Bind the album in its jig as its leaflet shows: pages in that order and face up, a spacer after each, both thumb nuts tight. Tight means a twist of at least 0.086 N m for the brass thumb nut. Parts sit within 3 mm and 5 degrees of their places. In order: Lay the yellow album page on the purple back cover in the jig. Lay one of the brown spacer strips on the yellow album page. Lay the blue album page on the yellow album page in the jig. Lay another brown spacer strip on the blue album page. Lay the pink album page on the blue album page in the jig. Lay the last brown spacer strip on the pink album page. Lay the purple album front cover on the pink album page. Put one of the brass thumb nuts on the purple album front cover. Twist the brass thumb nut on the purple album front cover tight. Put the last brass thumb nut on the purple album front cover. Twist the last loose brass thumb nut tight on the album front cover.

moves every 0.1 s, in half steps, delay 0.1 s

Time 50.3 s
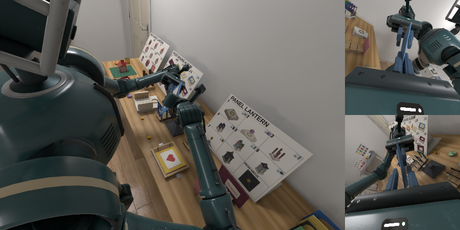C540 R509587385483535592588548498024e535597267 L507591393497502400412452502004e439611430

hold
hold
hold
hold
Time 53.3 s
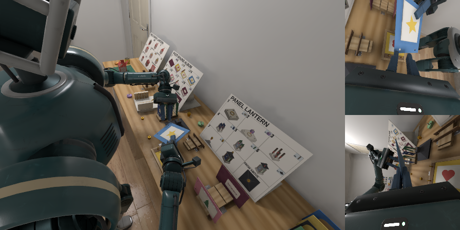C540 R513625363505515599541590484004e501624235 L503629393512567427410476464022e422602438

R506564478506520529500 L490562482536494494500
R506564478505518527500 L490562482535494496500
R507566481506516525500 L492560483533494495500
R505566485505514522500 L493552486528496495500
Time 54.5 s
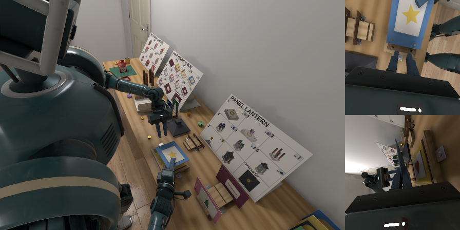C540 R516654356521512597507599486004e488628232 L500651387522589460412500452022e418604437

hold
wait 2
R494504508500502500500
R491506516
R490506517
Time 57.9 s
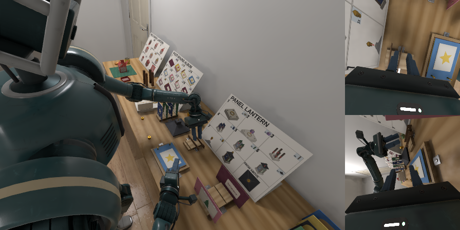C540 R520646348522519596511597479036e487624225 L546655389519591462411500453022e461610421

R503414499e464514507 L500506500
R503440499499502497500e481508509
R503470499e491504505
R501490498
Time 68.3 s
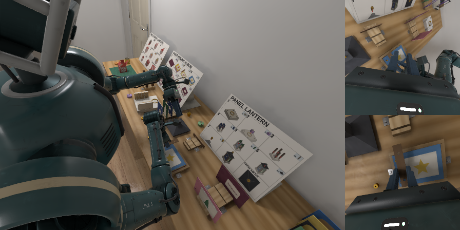C540 R506658381530594516546500411021e504621299 L519620394540569440472447420023e427610433

R498518499
R500510500
hold
hold
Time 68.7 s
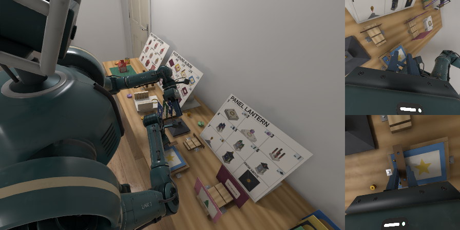C540 R506661381530594516547500411021e503621299 L519620394540569440472447420023e427610433

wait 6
R489500504499500502500
R479498508498498504500
R476498509
R481500509501500503500
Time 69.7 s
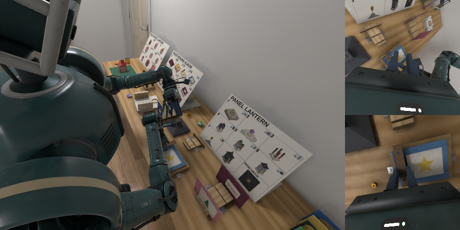C540 R503661382529595515547500412021e502621300 L519620394540569440472447420023e427610433

R489502504
R496502500
R498504499
R500504500
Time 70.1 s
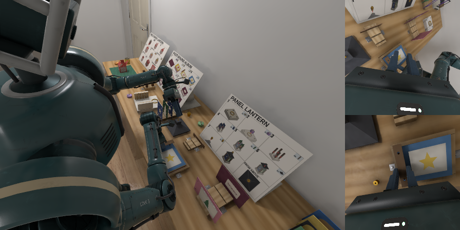C540 R501662382528595516547501412021e501621301 L519620394540569440472447420023e427610433

R500506500
R500508500
R500508500
R500508500
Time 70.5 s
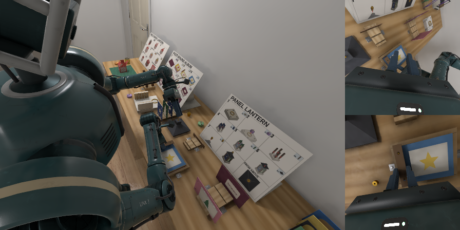C540 R501663382528595516547501412021e500622301 L519620394540569440472447420023e427610433

hold
hold
hold
R500508500
R500514500500500500515
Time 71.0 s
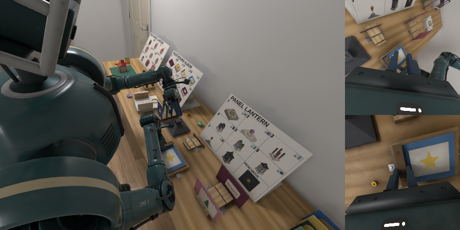C540 R501664382528595516547501412021e500622301 L519620394540569440472447420023e427610433

R500512500500500500512
hold
hold
hold
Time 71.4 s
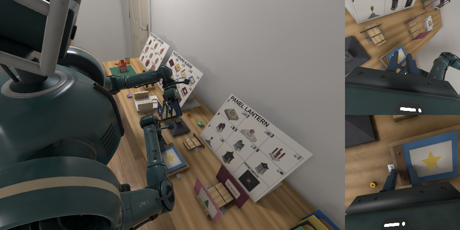C540 R501666382528595516547501412033e500622300 L519620394540569440472447420023e427610433

hold
R500488500
R500474500
R502462501
R503456497
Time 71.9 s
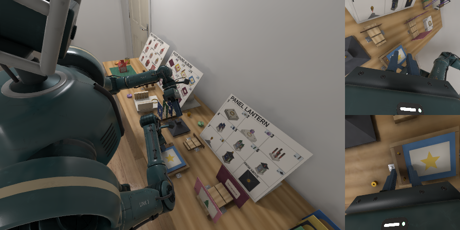C540 R501663382528595516547501412033e500622301 L519620394540569440472447420023e427610433

R509464480
R517478459 L502500496
R526486435504496502500 L507504479504506500500
R531486418510492502500e533522403 L514508456511514496500
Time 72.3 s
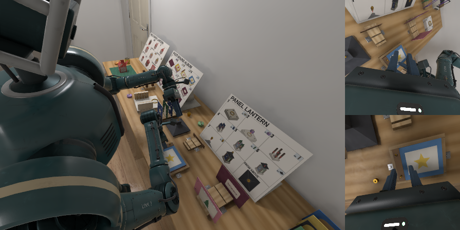C540 R503656378528595516547501412033e504621298 L519620394540569440472447420023e427610433

R535490410519488502500e532522374 L522512429517520492500
R530496410525484503500e526512356 L527516411519526491500
R528498410528482502500e520498342 L531518404519528491500
R530496410530480503500e510482335 L531518404522528490500
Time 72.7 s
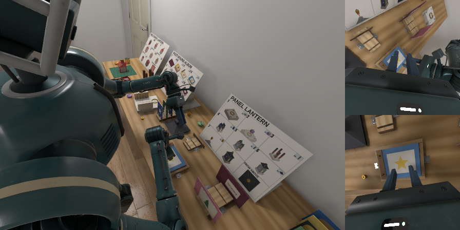C540 R510653357524591534556515419033e511625263 L524623377533575443455459420023e442613427

R528496410530478503500 L530518401522530490500
R526496411530480503500 L529518403520530489500
R526496411530480503500 L531518404520528489500
R524496410529480504500 L531518404522528490500e576500440
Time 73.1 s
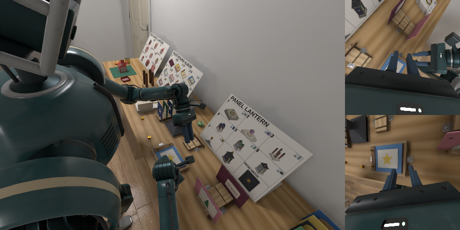C540 R516652340517583554566531431033e511618236 L530627358528581448438474426023e455614420

R524496410529478504500 L531518404522530490500e574496435
R522494413529478504500 L531516404520528489500
R520494428525484503500 L531516404520528489500
R515494448519490502500 L531516409520528489500
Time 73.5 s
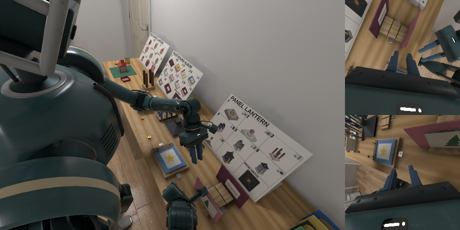C540 R521651320505569572574546451033e507594208 L537631337524587456422490438023e471613407

R510496474511494501500 L524512429515522491500
L515508452509514495500
L509504476505508498500
L505502489
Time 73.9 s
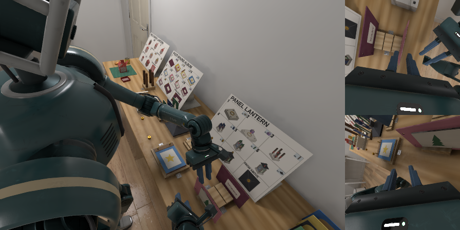C540 R524650313502562578576550459033e507585203 L542634321522590463412502452023e482609394

hold
hold
R500500500
hold
L501504498
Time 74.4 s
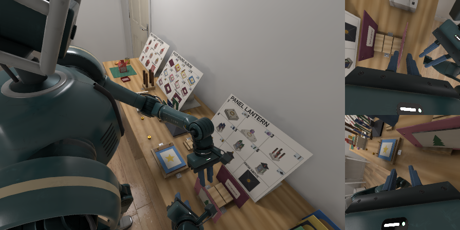C540 R523650313502562578576550459033e507585203 L543634320522591464412503453023e483608393

L506530487
L511558476
L513568475
L514564478499498497500e490522473
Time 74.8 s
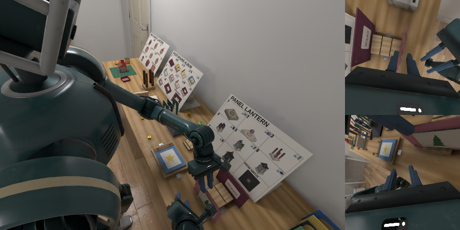C540 R523650313502562578576550459033e507585203 L544642316522591464412502453023e482610391

L512554479
L510544483
L507524490
L502508496
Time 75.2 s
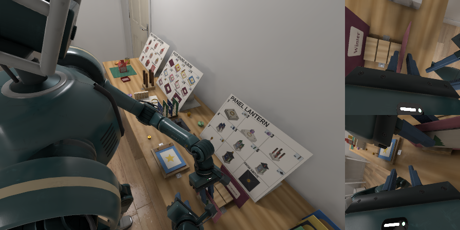C540 R524650313502562578576550459033e507585203 L547653312523590464412503452023e481613385

hold
L499500502500500500478
hold
hold
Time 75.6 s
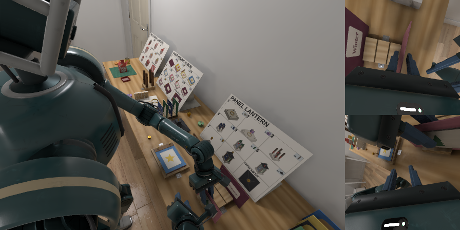C540 R523650313502562578576550459033e507585203 L547653312523590464412503452018e481613385

hold
hold
hold
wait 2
L500490500
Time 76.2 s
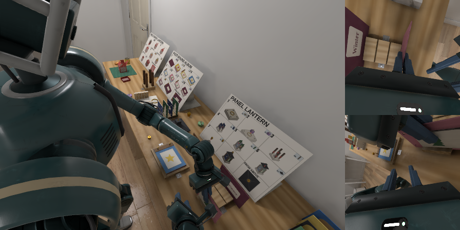C540 R523650313502562578576550459033e507585203 L547653312523590464412503452004e481613385

L501480498
L501468498
L500460500
L500452500
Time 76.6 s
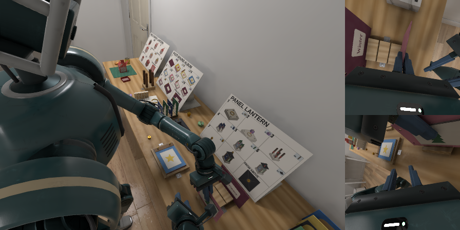C540 R523650313502562578576550459033e507585203 L547648312523590463412503452004e482612385

L502446501
L501426498
L500406500e522470499
L495406511495502502500e516474508
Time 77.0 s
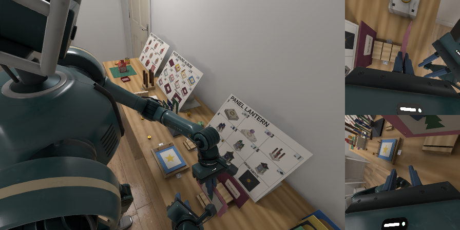C540 R523650313502562578576550459033e507585203 L547634312523590464412503452004e486608386

L487418525488502503500e504484524
L477436545480502504500e485502546
R499498502500500500491 L469452563473504505500e466518559
R499484513502498501500 L461464575468504507500e449530569
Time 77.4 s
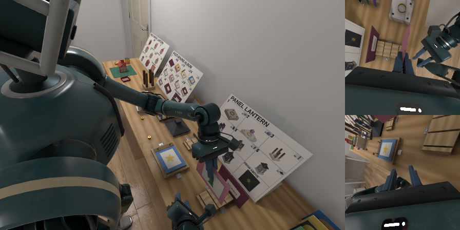C540 R523650313502562578576550459033e507585203 L543617319520586454412496454004e486604391

R498466528504496500500 L456468581465504508500e441532567
R499446546508494497500 L457470584465506508500e436530563
R497430558511492496500 L457468584464506507500e435526556
R495422564512492499500 L456468586464504507500e433524551
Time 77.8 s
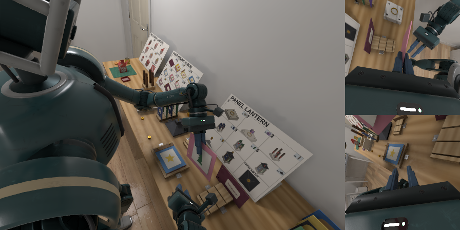C540 R523641320499559581578551464024e509586205 L534610337514573433411480460004e474611406

R494422566512492499500 L456468586464504507500e433520544
R497422565512490499500 L456468586464506507500e439514538
R498422563512490497500 L456468586464506507500e442512531
R497422565512492497500 L456468587463504509500e446510526
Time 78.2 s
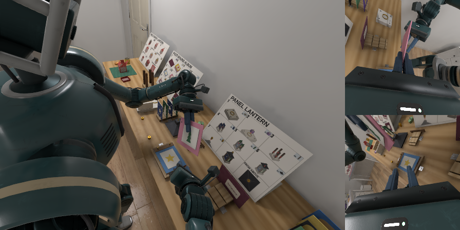C540 R522624334494552585581553474024e515590212 L525603356508553415411466470004e460615416

R497422565512492499500 L457466588463504509500
R496424562512490499500 L457466588464506507500
R498422563512490497500 L457466588464506507500e453488536
R495422564512492499500 L456466590464504507500e452482537
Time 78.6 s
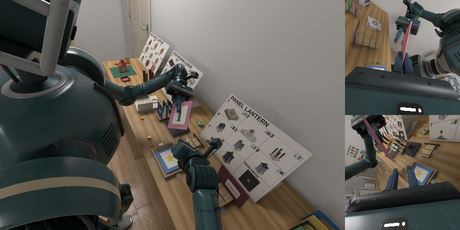C540 R521607348488544589583553485024e523593223 L515595375502529404412455484004e449616421

R495422564512492499500 L459466589465504508500e454476538
R495424564511492496500 L469474567473504505500e468480527
R497426560511492496500 L480482548480502504500
R498440547509492500500 L488490525488502501500
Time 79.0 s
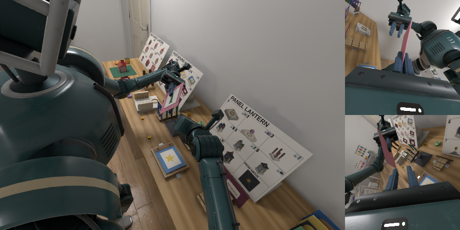C540 R519589362483537591585552494024e532592238 L507589392499507400414449498004e440612429

R498460532506494501500 L495496511495502502500
R499478517504498500500
R501490507503500499500 L500500500
R499496502
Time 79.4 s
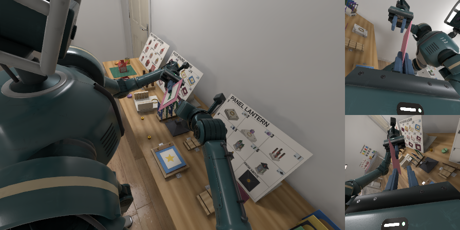C540 R519582368480534592585553499024e536590247 L506588394497503400415448500004e439612430

hold
hold
hold
R473490516
R448482538
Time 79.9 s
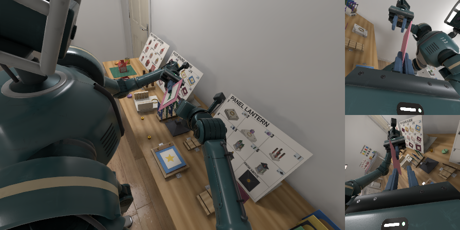C540 R518581369480533592585552499024e537590250 L506588394497503400415448500004e439612430

R454496558
R474516567
R484522563502500501500
R488518550
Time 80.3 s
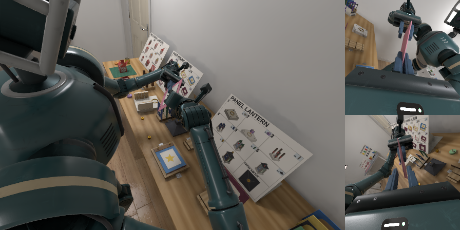C540 R510581380480534592585552500024e538592261 L506588394497503400415448500004e439612430

R494512528
hold
R500500500
R500500500500500500476
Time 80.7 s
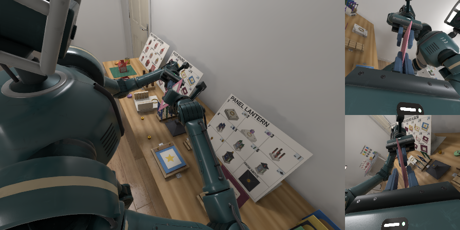C540 R508584387480533592585553500024e537594268 L506588394497503400415448500004e439612430

hold
hold
hold
L502500501500498500500
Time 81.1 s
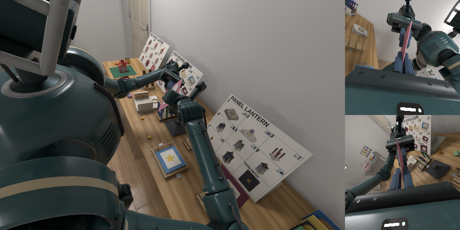C540 R509584387480533592585553500004e537594268 L506588394497503400415448501004e439612430

hold
hold
hold
L502502501500498500518
hold
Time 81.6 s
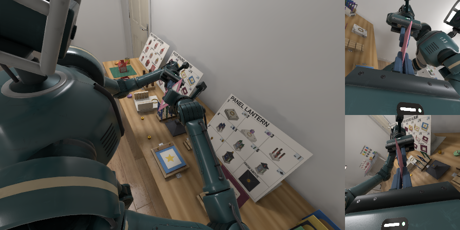C540 R508584387480533592585553500004e537594268 L506588394497503400415448501005e439612430

L500500500
hold
R502500492 L499500511
R501500478 L499498530e497478521
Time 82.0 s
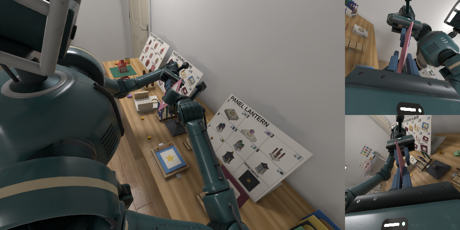C540 R508584387480533592585553500004e537594268 L506588394498503400415448500022e439612430

R501508465501502503500 L501502547503500499500e494462532
R500520456501506507500 L500514553509498500500e492460532
R502534457504510515500 L498530539516498499500e488466525
R504552462505514522500 L495546515524498496500e477470522
